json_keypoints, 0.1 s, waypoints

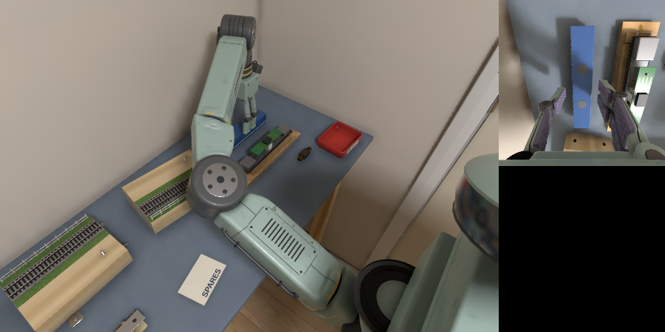R 738 -258 65, 0 0 -100, -100 0 0, 55. Base. Camera 298 276 636, 41 -54 -74, -79 -61 1
{"arm": {"points": [738.1, -257.8, 184.8, 775.8, -257.7, 64.8, 700.4, -257.4, 64.8]}, "base": [0.0, 0.0, 0.000]}

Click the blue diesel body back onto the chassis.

{"arm": {"points": [738.5, -257.6, 152.9, 776.0, -257.9, 32.8, 700.6, -258.0, 32.9]}, "base": [0.1, -0.6, 0.000]}
